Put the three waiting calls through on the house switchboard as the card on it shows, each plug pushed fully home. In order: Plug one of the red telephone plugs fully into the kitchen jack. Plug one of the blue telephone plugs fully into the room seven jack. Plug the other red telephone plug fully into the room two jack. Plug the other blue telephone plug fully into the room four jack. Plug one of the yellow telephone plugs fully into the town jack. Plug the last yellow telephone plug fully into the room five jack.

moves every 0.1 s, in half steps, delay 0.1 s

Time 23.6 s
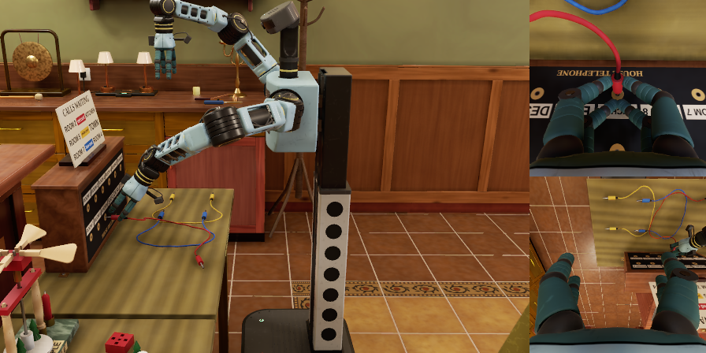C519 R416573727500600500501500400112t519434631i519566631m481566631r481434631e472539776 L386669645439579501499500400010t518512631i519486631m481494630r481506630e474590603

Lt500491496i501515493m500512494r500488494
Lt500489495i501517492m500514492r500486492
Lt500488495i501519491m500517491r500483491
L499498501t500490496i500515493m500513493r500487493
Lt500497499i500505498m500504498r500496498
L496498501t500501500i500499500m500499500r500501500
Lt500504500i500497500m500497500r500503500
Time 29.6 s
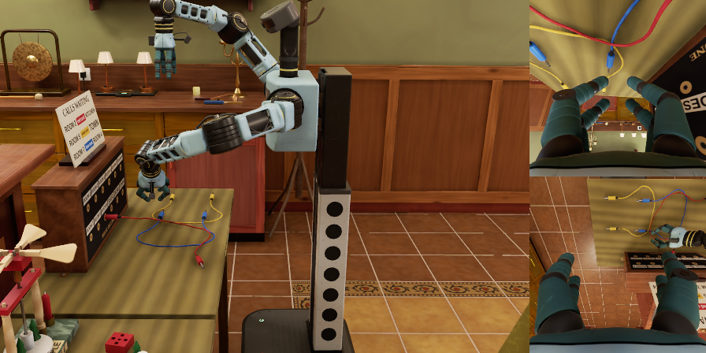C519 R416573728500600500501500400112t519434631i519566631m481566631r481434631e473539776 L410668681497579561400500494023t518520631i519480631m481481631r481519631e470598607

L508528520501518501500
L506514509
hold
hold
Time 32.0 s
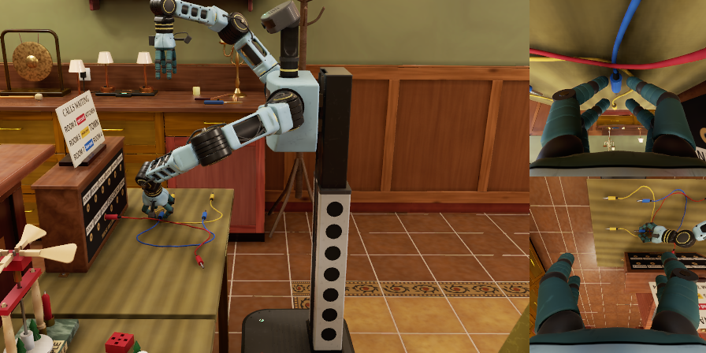C519 R417573728500600500501500400112t519434631i519566631m481566631r481434631e472539776 L411686691501579561400499503023t518519631i519480631m481481631r481519631e464607615

Lt500496501
Lt500496500i500504500m500505500r500494500
Lt501500500i500505500m500505500r500494500
Lt501500500i500506500m500505500r500494500
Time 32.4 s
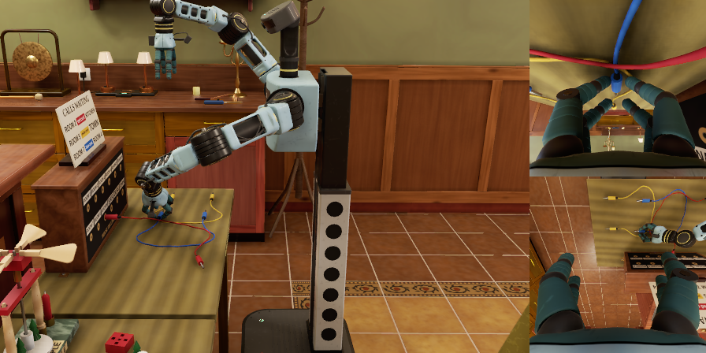C519 R416573728500600500501500400112t519434631i519566631m481566631r481434631e472539776 L411686691501579561400499503017t518517631i519484631m481486631r481513631e464607615

Lm500505500r500494500
Li500506500m500505500r500494500
Li500506500m500505500r500494500
Li500501500m500505500r500494500
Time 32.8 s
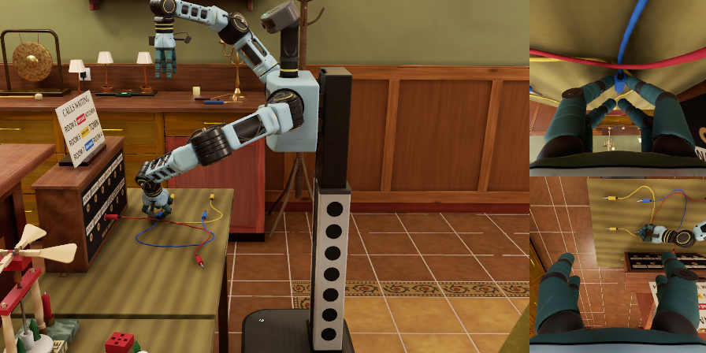C519 R416573728500600500501500400112t519434631i519566631m481566631r481434631e472539776 L411686691501579561400499503012t518518631i519489632m481491631r481506632e464607615

Lm500505500r500494500
Lm500506500
Li500500499m500507499
Lt501497499i500506498m500507497r500492496
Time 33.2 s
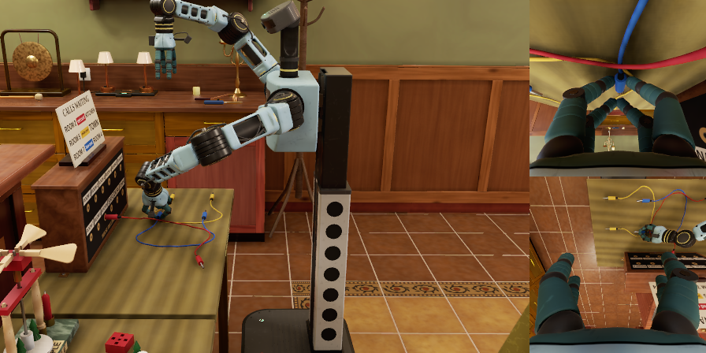C519 R416573728500600500501500400112t519434631i519566631m481566631r481434631e472539776 L411686691501579561400499503013t518518631i519489632m481493633r481505633e464607615

Lt501490497i500516494m500516492r500483491
Lt501485494i500523488m500524485r500474484
Lt500483493i500525486m500526483r500472482
Lm500526484
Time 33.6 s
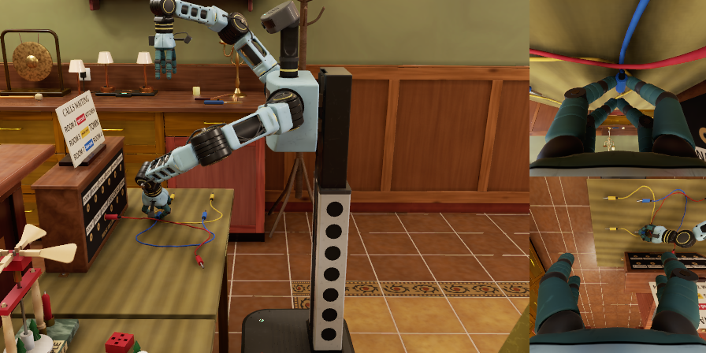C519 R416573728500600500501500400112t519434631i519566631m481566631r481434631e472539776 L411686691501579561400499503009t518517631i519492631m481494632r481504632e464607615

Li500523487r500473483
hold
hold
L507488502e497492500
L507470499500498497500e499476493
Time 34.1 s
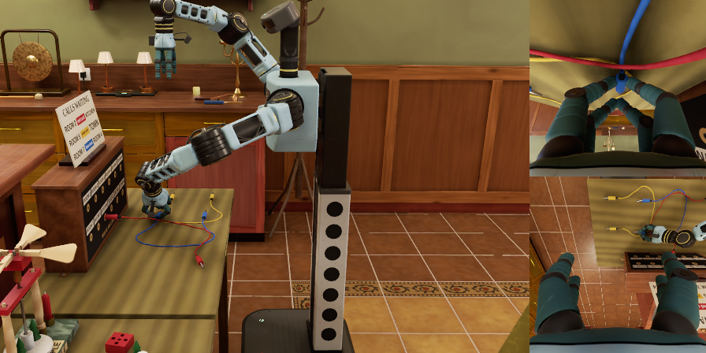C519 R416573728500600500501500400112t519434631i519566631m481566631r481434631e472539776 L411686691501579561400499503008t518517630i519492631m481494632r481504632e464607615

L509440477501484499500
L512420452500466500500
L518416421500448500500
L521422401500438500500
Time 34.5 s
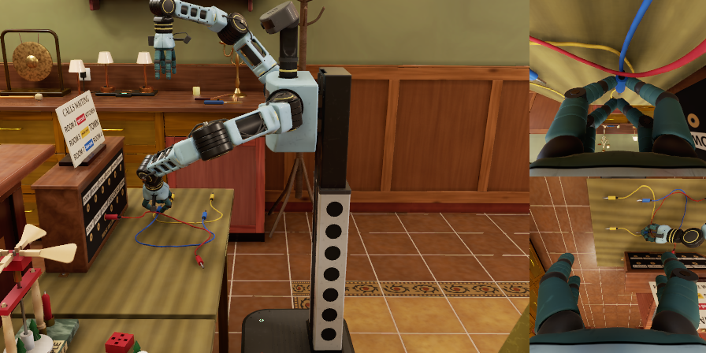C519 R416573728500600500501500400112t519434631i519566631m481566631r481434631e473539776 L412676686493579561400499490008t518517630i519492631m481494632r481504632e471598605

L523434389501434499500
Re497502497 L523444383501432499500e613468432
L517454380501432499500
L509464377501432499500
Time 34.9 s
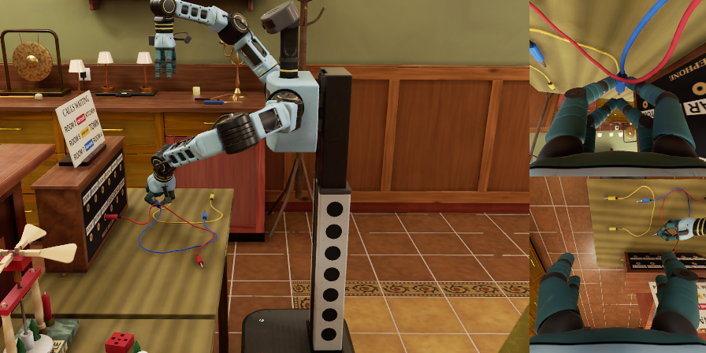C519 R416573727500600500501500400112t519434631i519566631m481566631r481434631e473539775 L415665665470579554413500452008t518517630i519492631m481494632r481504632e491592592

L496476375501434499500
L485488373500434500500
L473500375499434499500
L465510375499432499500
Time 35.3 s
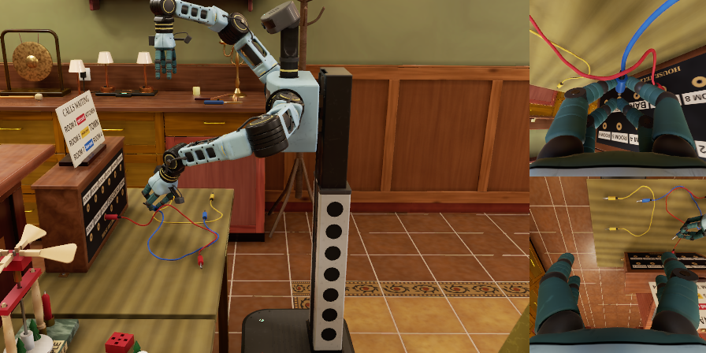C519 R416573727500600500501500400112t519434631i519566631m481566631r481434631e472539775 L414661643451578539439501421008t518517630i519492631m481494632r481504632e506594588

L456518378499432499500
L451520381497432500500
L442524389497434500500
L435524402499438501500
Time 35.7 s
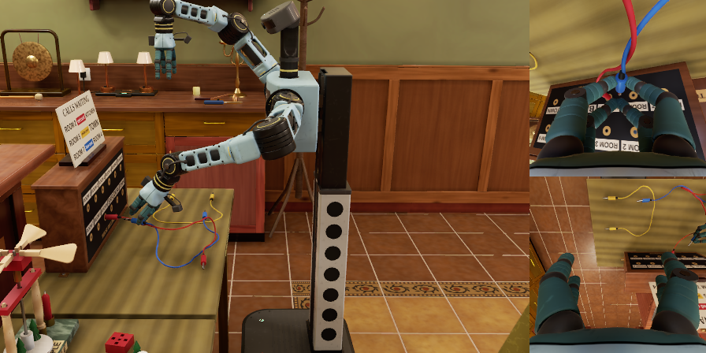C519 R416573727500600500501500400112t519434631i519566631m481566631r481434631e472539776 L405665621441579516475501403008t518517630i519492631m481494632r481504632e505594588

L434520433499454501500
L443514464499472501500
L462506487
hold
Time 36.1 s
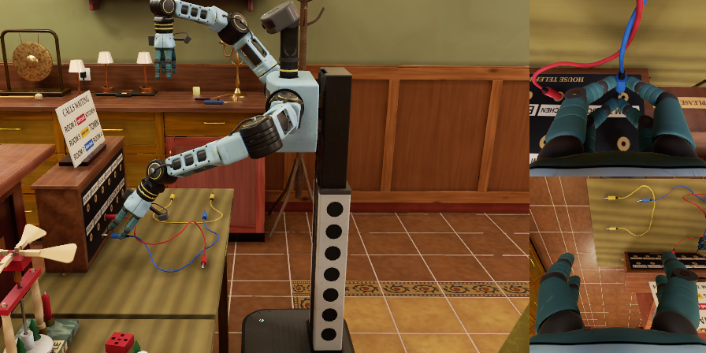C519 R416573727500600500501500400112t519434631i519566631m481566631r481434631e473539776 L394668610439579501500501400008t518517630i519492631m481494632r481504632e496594591

hold
hold
hold
hold
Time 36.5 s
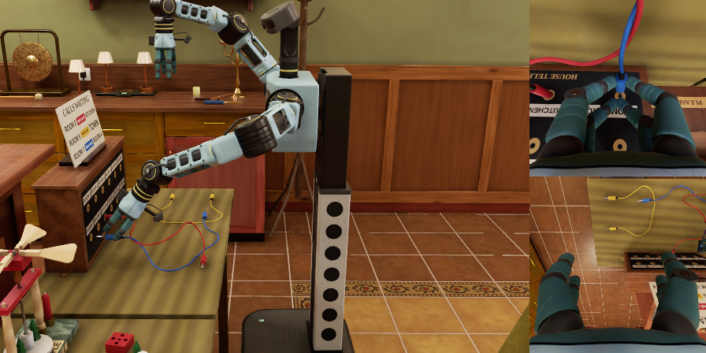C519 R416573727500600500501500400112t519434631i519566631m481566631r481434631e473539776 L393668609438579500501501400008t518517630i519492631m481494632r481504632e495594591

hold
L494500500
L486500500
L479498501
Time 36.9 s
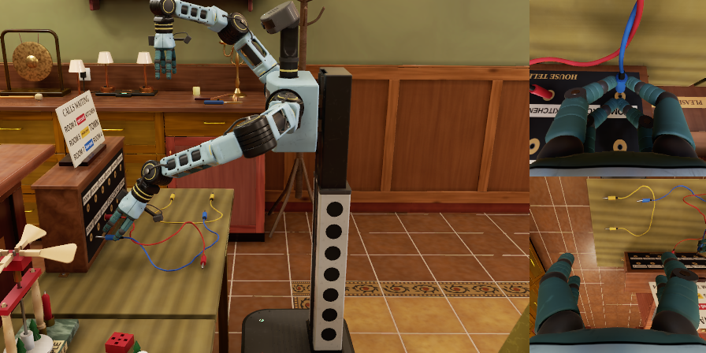C519 R416573727500600500501500400112t519434631i519566631m481566631r481434631e473539776 L392669609438579500501501400008t518517630i519492631m481494632r481504632e494594591

L476498501
L470498501
L467498501
L476496501
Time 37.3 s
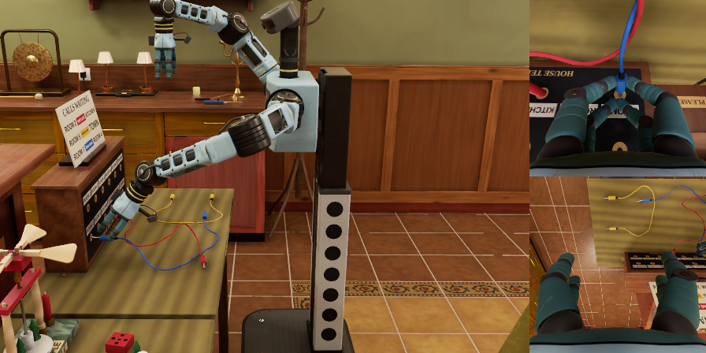C519 R416573727500600500501500400112t519434631i519566631m481566631r481434631e473539776 L387669609438579500501501400008t518517630i519492631m481494632r481504632e489594593

hold
L494498503
hold
hold
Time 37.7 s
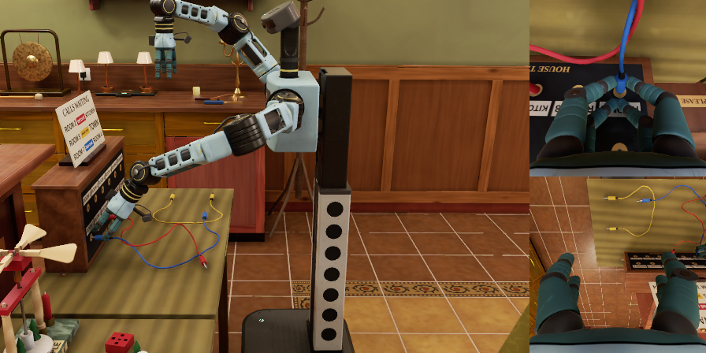C519 R417573727500600500501500400112t519434631i519566631m481566631r481434631e472539775 L385669609439579500501501400008t518517630i519492631m481494632r481504632e488594594

L497500503t500488496i500518491m500520489r500479488
Lt500496499i500506498m500507497r500493497
Lt500501500i500499500m500499500r500501500
Lt500503500i500497500m500497500r500503500
L501500501499500501500t500505500i500495500m500495500r500505500
L508500500t500506500i500490500m500489499r500514499
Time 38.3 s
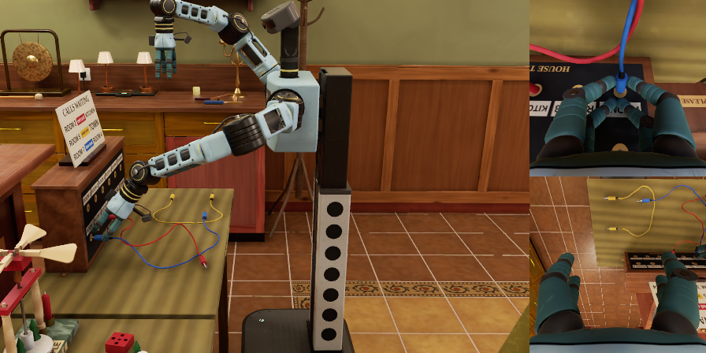C519 R416573728500600500501500400112t519434631i519566631m481566631r481434631e472539775 L385669609438579500501500400015t518520631i519489631m481491632r481507633e487594594

L524500496500500503500t500505500m500491499r500512499
L535498493500502503500t500499500i500495500
L531498495500502503500t500495500r500503499
Lt500494500
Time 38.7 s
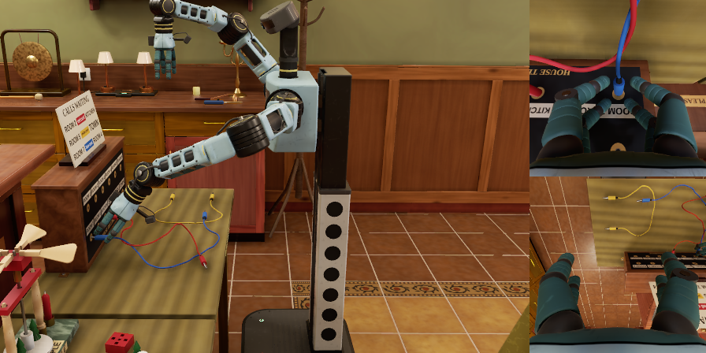C519 R416573727500600500501500400112t519434631i519566631m481566631r481434631e473539776 L389669608437578500500500400024t518522631i519482631m481482631r481518632e492594592

hold
hold
hold
hold
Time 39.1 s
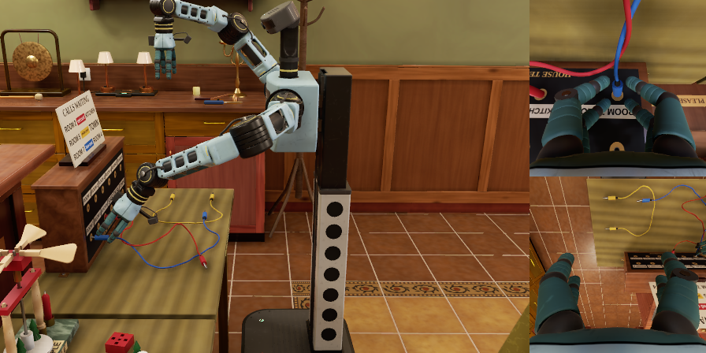C519 R416573728500600500501500400112t519434631i519566631m481566631r481434631e472539776 L389669608437578500500500400020t518518631i519482631m481482631r481518631e492594592

hold
L501496501t500496501i500505500m500505500r500494500
hold
L497498503t500495500i500505500m500505500r500494500
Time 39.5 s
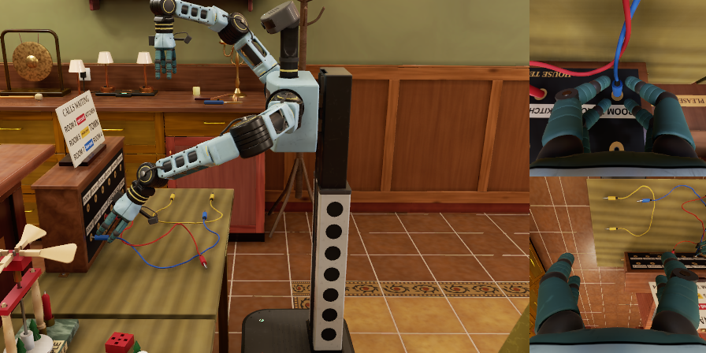C519 R416573727500600500501500400112t519434631i519566631m481566631r481434631e473539776 L389669608437578500500500400015t518515631i519485631m481485631r481515631e492594592

Lt500498499i500501499m500502499r500498499
L499498501t500494498i500509497m500509497r500491497
L499498501t500497500i500503500m500503500r500498500
L491498503t500495498i500508497m500508497r500492497
